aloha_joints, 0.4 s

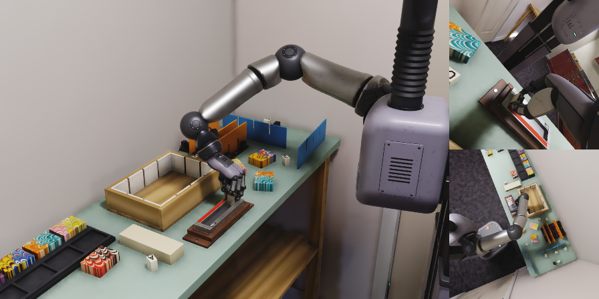R joints 108 23 52 82 -34 -85 -128, 427 -57 46, -2 1 -100, -97 24 3, 9, tips 14 24 104, 14 53 105, 5 38 52, -9 36 46. Torso joints 695. Base. Camera 86 1042 734, 28 -85 -44, -95 -31 -1
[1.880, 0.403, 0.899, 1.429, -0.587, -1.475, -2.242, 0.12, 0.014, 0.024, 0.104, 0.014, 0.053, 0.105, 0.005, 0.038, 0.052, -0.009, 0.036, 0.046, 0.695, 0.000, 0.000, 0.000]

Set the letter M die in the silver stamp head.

[1.879, 0.402, 0.899, 1.429, -0.588, -1.474, -2.242, 0.15, 0.013, 0.021, 0.104, 0.014, 0.056, 0.105, 0.005, 0.038, 0.052, -0.009, 0.036, 0.046, 0.695, 0.000, 0.000, 0.000]
